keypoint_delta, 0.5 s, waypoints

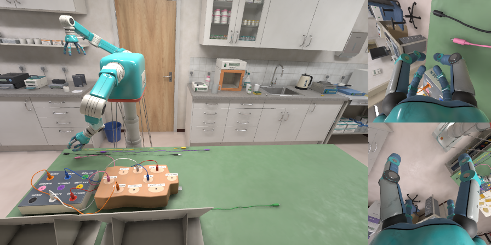R -834 177 1407, 1 100 0, 9 0 -100, 126, tips 0 -73 123, 72 0 123, 0 72 123, -72 0 123. L -665 663 868, -74 65 -20, 25 54 80, 27, tips 0 20 123, 20 0 123, 0 -20 123, -20 0 123. Base. Camera 1625, 2 47 88, 100 -5 0

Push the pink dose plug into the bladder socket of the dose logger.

R500500500t500500500m500500500 L495557517502502505500497497t500500500i501500500m500500500r501500500
